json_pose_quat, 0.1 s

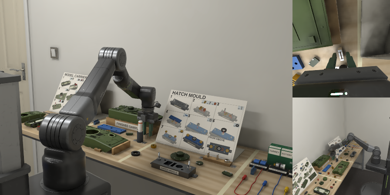R 715 180 30, 0 0 -100, 8 -100 0, 30. Base. Camera -489 -840 593, 74 64 -22, 66 -75 2
{"arm": {"position": [0.715, 0.180, 0.030], "rotation": [0.002, 0.999, 0.042, 0.001], "gripper": 0.030}, "base": [0.000, 0.000, 0.000]}

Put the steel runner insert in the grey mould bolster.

{"arm": {"rotation": [0.002, 0.999, 0.037, 0.000], "gripper": 0.000}}
